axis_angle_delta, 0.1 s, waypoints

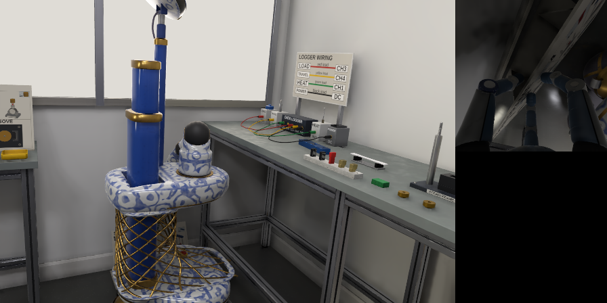R -6 460 243, 0 0 -100, -2 -100 0, 35, tips 0 -23 147, 23 13 147, -24 14 147. Base. Camera -535 -1439 1190, 45 86 -23, 89 -44 7

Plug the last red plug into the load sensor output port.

position: 0.1 0.1 -0.1; rotation: 0.67 0.74 -0.06 0.6; gripper: 2.2; thumb: 0.0 1.8 -0.6; index: -0.2 -0.1 0.0; middle: 0.2 -0.1 0.0
base: 0.0 0.0 0.0
